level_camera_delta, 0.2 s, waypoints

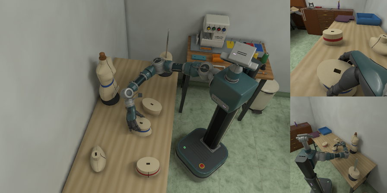R -23 1232 772, 55 82 -15, -27 0 -96, 85, tips 15 -6 125, 22 94 125, 3 93 126, -14 90 122, -29 114 95. Base. Camera 2113, 0 78 63, 100 0 0

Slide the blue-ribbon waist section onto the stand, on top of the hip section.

R497460503500502500485t497536502i500485501m501487499r501486499l500500500 B500500500
